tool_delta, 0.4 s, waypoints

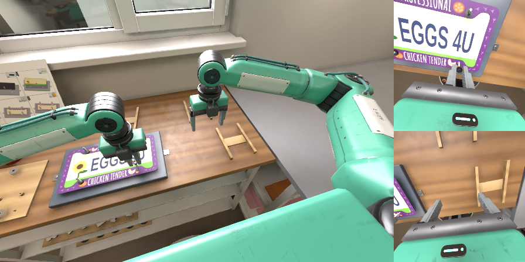R 37 407 395, 0 100 1, 96 0 27, 92. L -199 445 267, 0 100 1, 96 0 28, 15. Base. Head -16 48. Camera 524, 0 75 67, 100 0 0

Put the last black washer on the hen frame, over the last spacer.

R500499500500500500500 L500498503500500500494 B500500500 E500500
